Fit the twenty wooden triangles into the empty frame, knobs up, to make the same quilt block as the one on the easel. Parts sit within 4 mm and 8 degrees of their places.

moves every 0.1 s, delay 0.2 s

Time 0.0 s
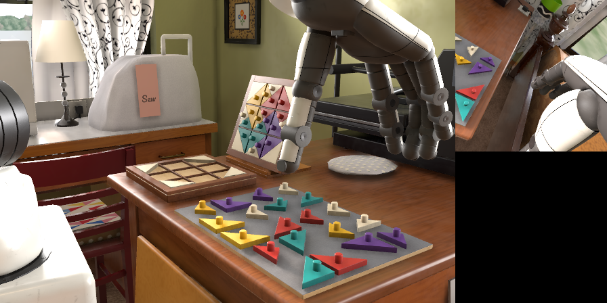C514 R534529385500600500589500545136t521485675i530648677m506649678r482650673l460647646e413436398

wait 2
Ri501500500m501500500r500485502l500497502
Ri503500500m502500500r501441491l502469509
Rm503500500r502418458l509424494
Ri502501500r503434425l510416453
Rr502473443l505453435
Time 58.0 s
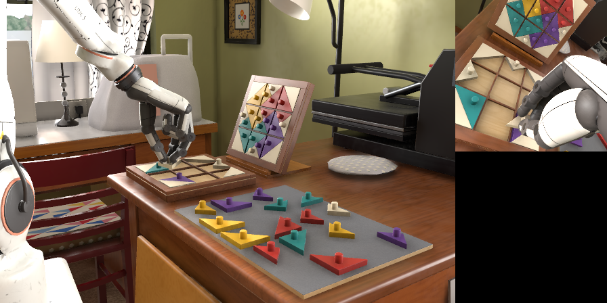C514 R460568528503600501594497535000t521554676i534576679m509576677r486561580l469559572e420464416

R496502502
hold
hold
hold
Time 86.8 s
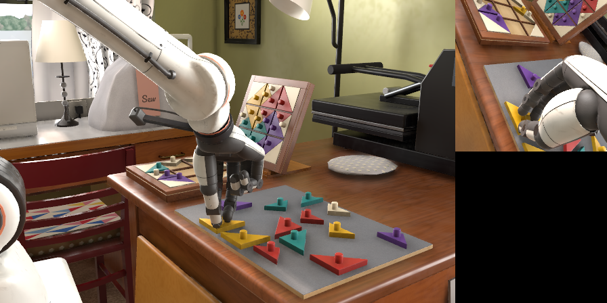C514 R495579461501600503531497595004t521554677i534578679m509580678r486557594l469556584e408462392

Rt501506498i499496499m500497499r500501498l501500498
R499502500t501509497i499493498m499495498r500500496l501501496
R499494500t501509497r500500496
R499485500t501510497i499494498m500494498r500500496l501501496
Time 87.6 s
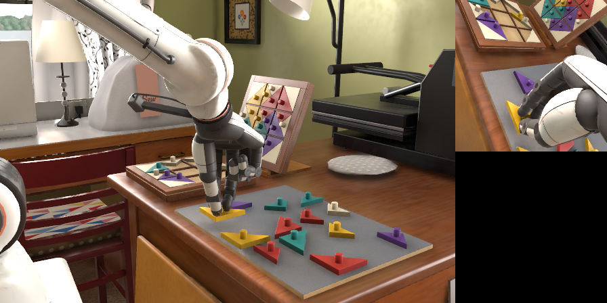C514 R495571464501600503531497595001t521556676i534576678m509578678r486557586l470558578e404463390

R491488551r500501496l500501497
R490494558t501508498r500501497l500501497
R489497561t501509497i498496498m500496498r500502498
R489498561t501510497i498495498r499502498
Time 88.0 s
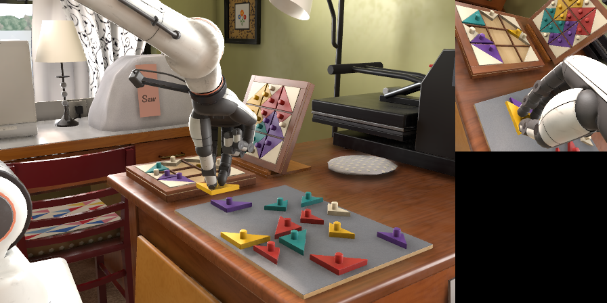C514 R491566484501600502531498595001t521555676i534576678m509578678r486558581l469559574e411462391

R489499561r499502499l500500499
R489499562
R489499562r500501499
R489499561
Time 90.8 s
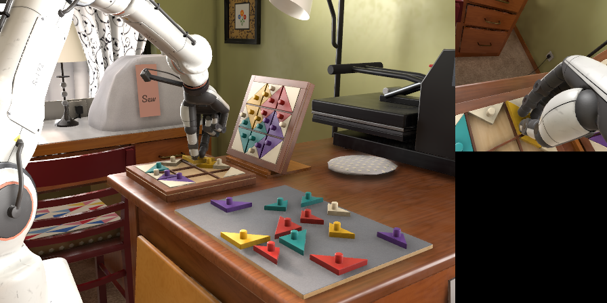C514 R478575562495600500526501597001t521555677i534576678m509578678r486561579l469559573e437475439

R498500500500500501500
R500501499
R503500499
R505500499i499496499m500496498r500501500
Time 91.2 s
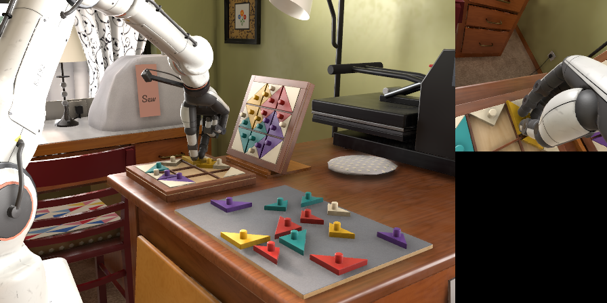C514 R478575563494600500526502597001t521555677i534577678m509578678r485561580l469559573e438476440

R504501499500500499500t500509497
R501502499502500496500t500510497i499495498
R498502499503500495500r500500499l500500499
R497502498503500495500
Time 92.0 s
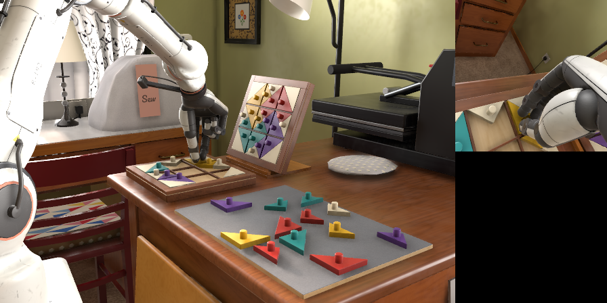C514 R478576562500600503526497597001t521555677i534576678m509578678r485561579l468559572e436474439

Rt500507498i499497499m500497499
R499500499t500502500i500499500m500499500
Rt500499500i500501500m500501500
R499499499t500498500i500501500m500501500
Rt500498500i500502500m500502500
R499497499t500498500i500503500m500503500
R500491499t500494500i500509500m500507500r500499502l500499502
R500484498t500489500i500512500m500512500r500498506l501498505
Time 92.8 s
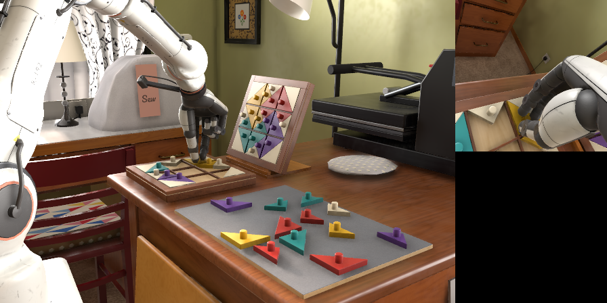C514 R478576563500600503526497597007t521552677i534579678m509581678r485561579l468559572e436474439

R502481495m500509500r500498505l502496506
R504482489m500504500r500498509l501499505
R510485476500501499500t501498500l501500505
R516490463r500499506l500500504
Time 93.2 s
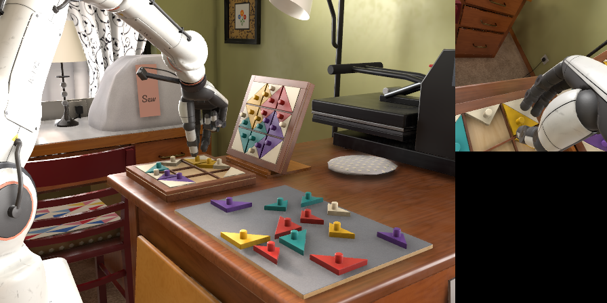C514 R479569561500600503525497597028t521542677i534591678m509592678r486558587l469556578e435472435

R522495452r500500503
R525498446r500500502l501500502
R526499444499501500500l501500502
R526500443r500500501
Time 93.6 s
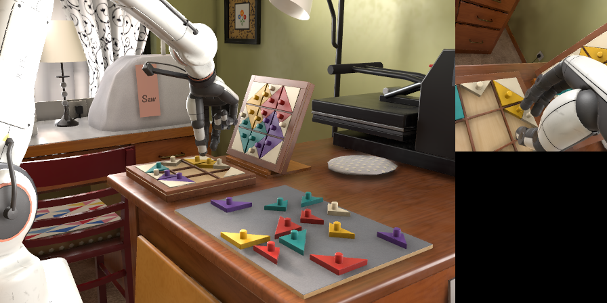C514 R488567542501600504526496596029t521541677i534591678m509592678r486557593l469556583e434467422

R526500443l501499501
R526500443499501501500
R526500442
R526500443
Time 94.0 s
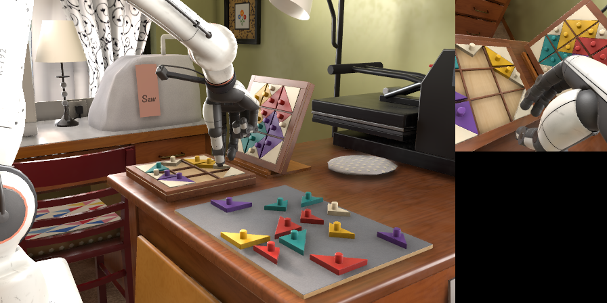C514 R500567517501600504528496596029t522541677i534591678m509592678r486557594l470555584e430463410

R526500443498501500500
R527500443
R526501444
R527504443
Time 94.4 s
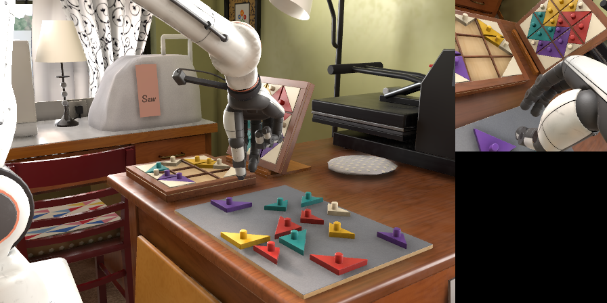C514 R511567493501600504529496596029t522541677i534591678m509591678r486557594l470555584e427462403

R526507444498501500500
R525509446
R520510456
R516510465
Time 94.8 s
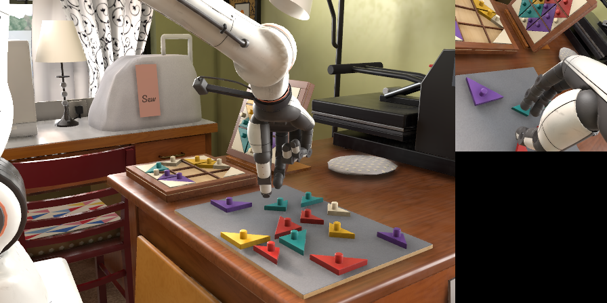C514 R522569469502600504530496595029t522541677i534591678m509591678r486557594l470555584e428462400

R510507479
R506504489
R502503496499500500500
hold
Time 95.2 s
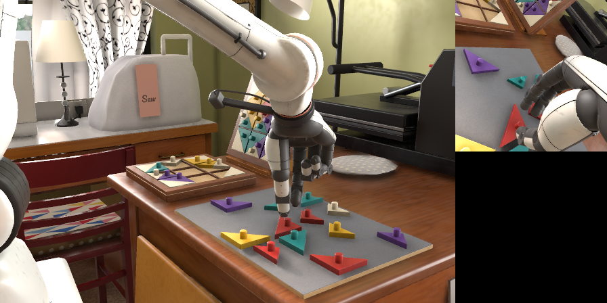C514 R527573459501600503530497595029t522541677i534591678m509591678r486557594l470555584e432463400

hold
hold
R499504500t500506500i500494500m500495500
R499509500
R499512499t500506500i500494500m500495500
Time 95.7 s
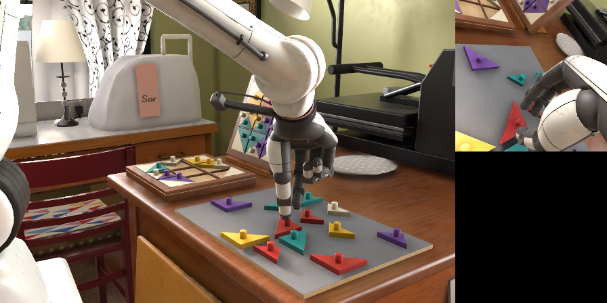C514 R527573459501600502530497595028t522541677i534591678m509591678r486557594l470555584e432463400

R499511499t500505500i500494500m500495500
R499509499t500505500i500494500m500495500
R499507500t500505500i499493500m500495500
Rt500505500i499493500m500495500
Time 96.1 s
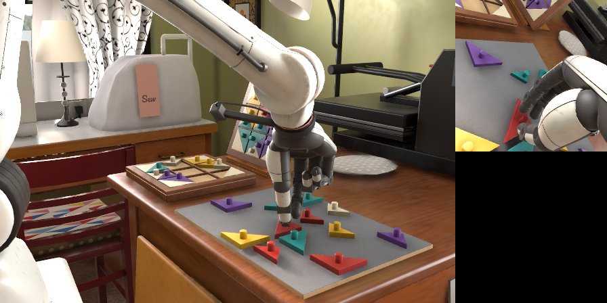C514 R527578458501600502530498595012t522549677i534582679m509584678r486557594l470555584e435463401

R499502500t500505500i500496500m500495500
Rt500506500i500499499m500500499
Rt500503499i500496499m500498499
Rt500506497i499494498m500496498r500500499l500500499
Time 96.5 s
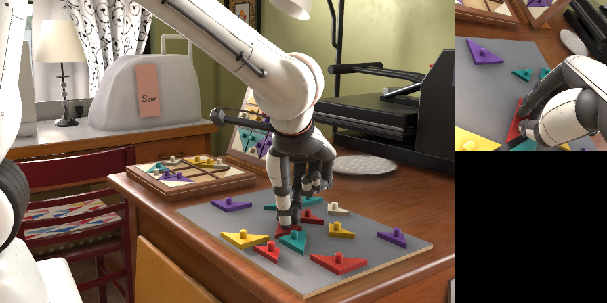C514 R527579459501600502530498595004t522553678i534577679m509579679r486557594l470555584e435463401

Rt500509497i498492498m499494498r500500496l500501497
Rt501511497m499493498l501501496
Rt501511497r500500496l501501496
R500500499r500500496l501501496
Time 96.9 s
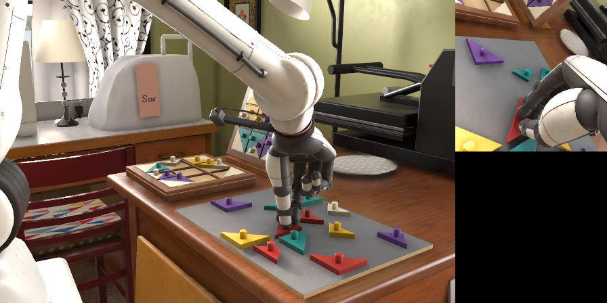C514 R527579459501600502530498595001t521554677i534574678m509579678r486557592l470556583e435463401

R500493499m500494497r500500496
R499484500500501500500r500501496l500501497
R498477503500502500500r500501496l500501497
R495476509500505500500
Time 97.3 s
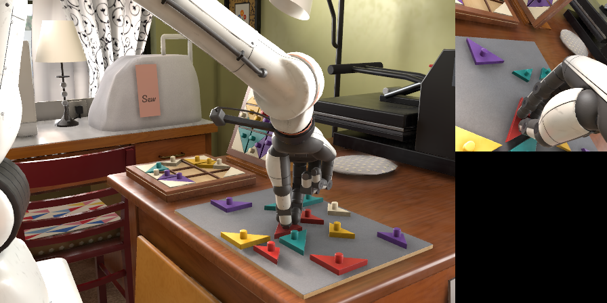C514 R527578459501600502530498595000t521555677i534574679m509578678r486557586l470557577e433463400

R490478521501511500500r500501496l500501497
R485482532501517500500
R484489533500517500500
R486495528500514500500t501511496r499502499l500501499
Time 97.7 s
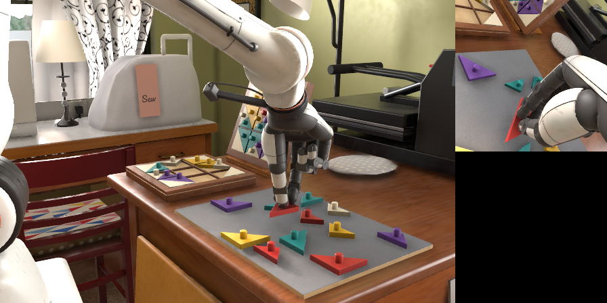C514 R524568465501600503542497591000t522555677i534574679m509578678r486558582l469559574e424462399

R488497526500513500500
R488497525500513499500
R489498523501513499500r500502499
R489499522501512500500
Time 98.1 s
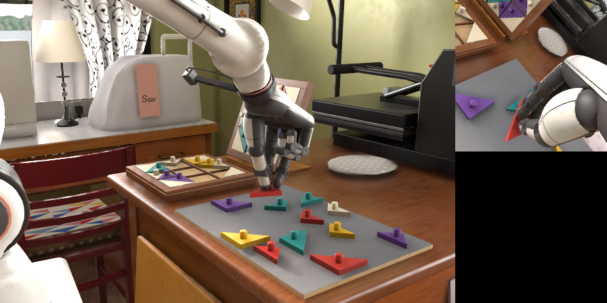C514 R518566478501600501561498579000t522555677i534574679m509578678r486560580l469560572e420461397

R490499521501511500500
R490499521501511500500
R490499522500511500500
R490499522500512500500
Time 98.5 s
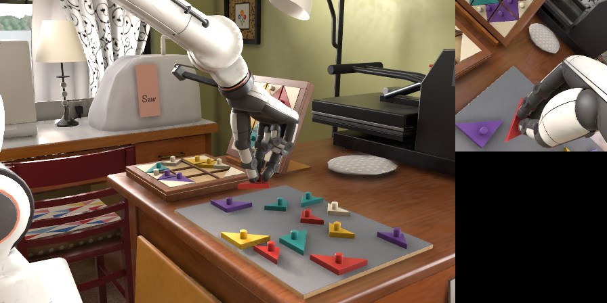C514 R514566488502600502574497567000t522555677i534574679m509578678r486561579l469560572e420461398

R489499523500513500500
R489499524500513499500
R489499525500513499500
R487499530501515500500
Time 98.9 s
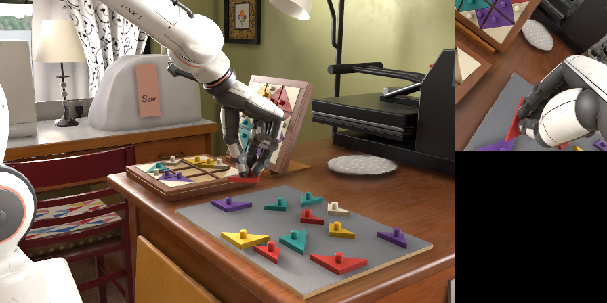C514 R509565498502600501585498553000t522555677i534574679m509578678r486561579l469560572e422462402

R483499539501520500500
R479500547500524499500
R477500552500527499500
R477502552500527500500
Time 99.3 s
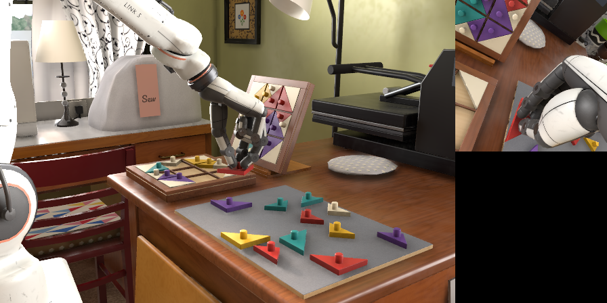C514 R502565514503600501596497528000t522555677i534574679m509578678r486561579l469560572e427464416

R477504551500526501500
R478506547500524501500
R482506539500520501500
R487506528500514501500
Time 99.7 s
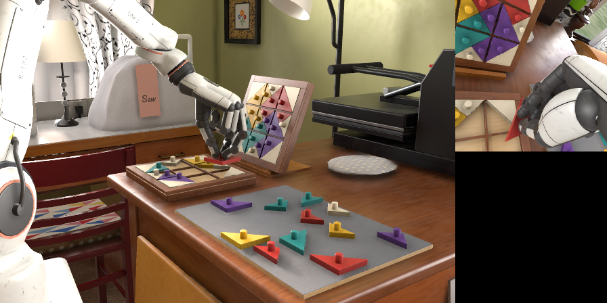C514 R492567536504600500599497488000t522555677i534574679m509578678r486561579l469560572e430475442

R492504516500508501500
R496502506500504500500
R499500501
hold
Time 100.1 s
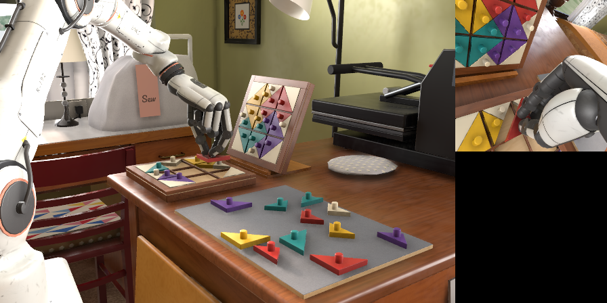C514 R487569547503600499595496470000t522555677i534574679m509578678r486561579l469560572e430483453

R500499498501499501500
R500499498
hold
R500500499
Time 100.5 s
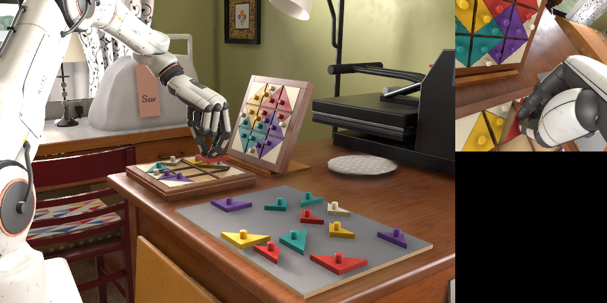C514 R487569547503600499595497469000t522555677i534574679m509578678r486561579l469560572e430484454

R500502500499499501500
R501504501499497502500t500511497i499495498
R501504501499496502500
R501503500500497502500
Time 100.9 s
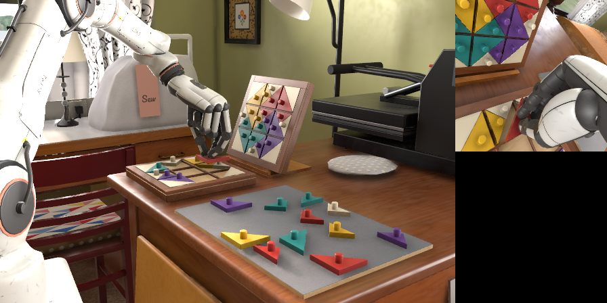C514 R487570548502600499595498470000t522555677i534574679m509578678r486561579l469560572e430484454

R500504501500497502500
R500504500
R500504500500499501500
R500504499
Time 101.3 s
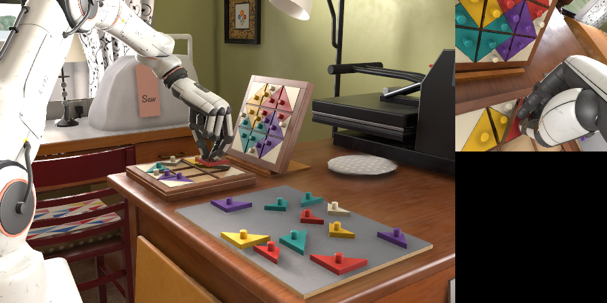C514 R487573548499600498597501475000t522555677i534573678m509578678r486561579l469560572e431485455

R499504499500500501500
R498502500499500501500
R498501501499500502500
hold
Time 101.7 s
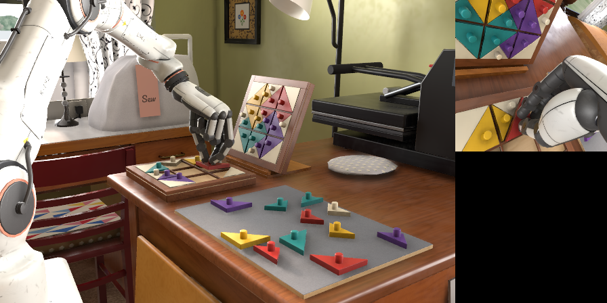C514 R487575549497600497597502475000t522555677i534573678m509578678r486561579l469560572e432486456

R501500500
R503499499
R505499499
R504499499501500499500
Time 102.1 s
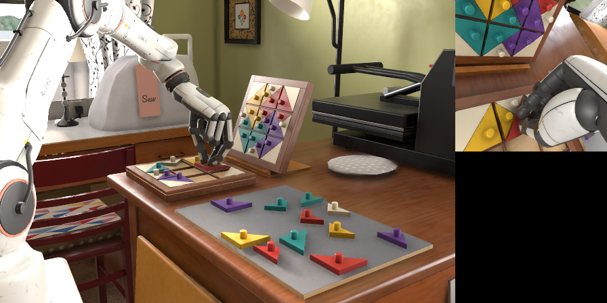C514 R487575549496600496597503475000t522555677i534573678m509578678r486561579l469560572e432486456

R500501499502500496500
R498502498502500495500
R497503498502500496500
R498503498501500497500
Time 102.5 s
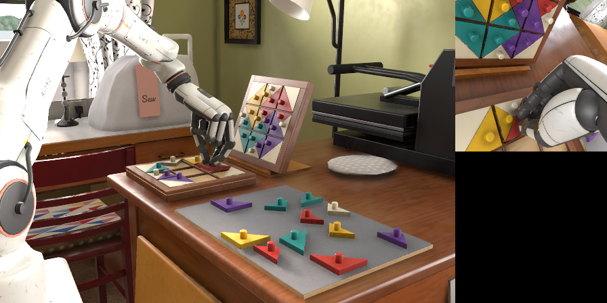C514 R488576549499600498597500475000t522554677i534573678m509578678r486561579l469560572e432486456

hold
hold
R500500499t500508497i499497499m500496498
Rt500503499i500499499m500499499
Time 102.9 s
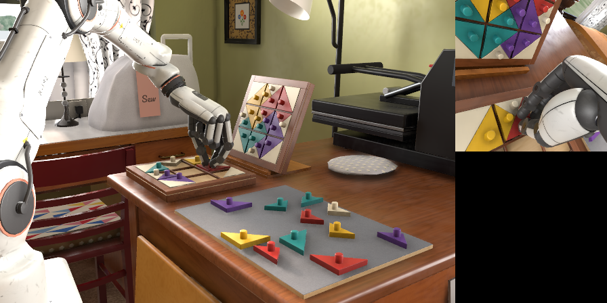C514 R487577549502600499597498475000t522555677i534573678m509578678r486561579l469560572e431485455

R500499498t500499500i500501500m500501500
Rt500499500i500501500m500501500
R500498499t500498500i500502500m500502500
R500496499t500497500i500503500m500502500
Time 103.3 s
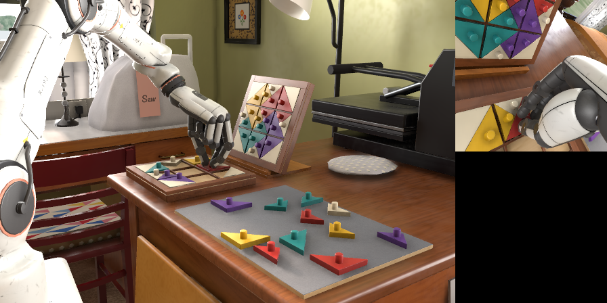C514 R487577549502600499597498475002t522553677i534574678m509579678r486561579l469560572e431485455

R500491499t500494500i500508500m500506500r500499502l500499502
R500485498t500490500i500516501m500511500r500500505l500500504
R502482496t500491500i499514500m500510500r500497508l500498505
R506482491500499500500m500505500r500498505l501497508
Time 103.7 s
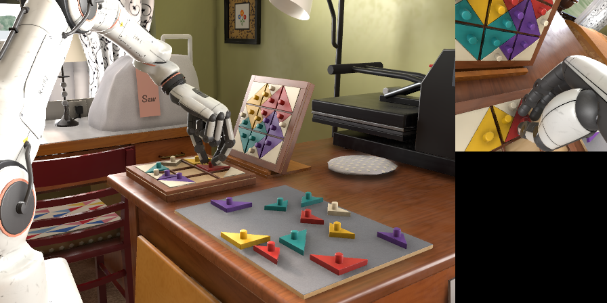C514 R488573549502600499597498475017t522547677i534584678m509587678r486561582l468559574e431484454

R514486480r500496506l501498505
R523490470501498499500r500498505
R531495461501498499500l501500502
R535498456500498500500r500500503
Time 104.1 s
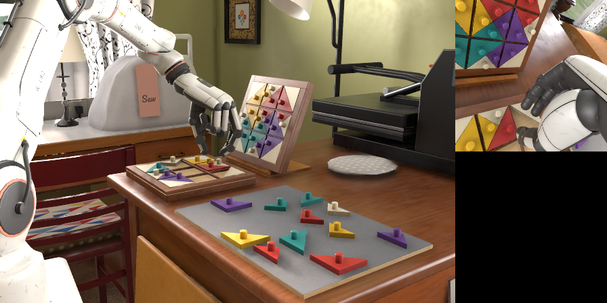C514 R494568541503600499597497477029t522541677i533592678m509592678r486556590l469557581e432479447

R537499454500498500500r500501502l500500502
R536499455500498500500l500499502
R536498455499498499500
R537499455499498499500l501499501
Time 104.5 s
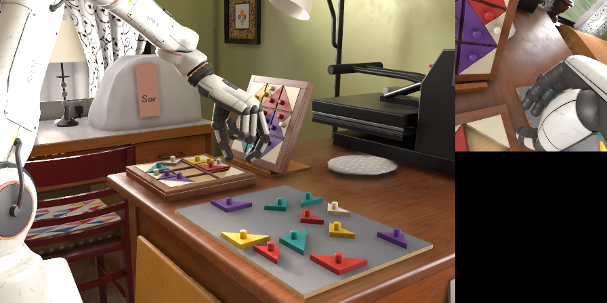C514 R510567522502600500598498481030t522541677i533592678m509592678r486557593l469556584e434471433

R536499455500498499500
R536499455500498499500
R536498454500498499500
R536499455500498500500
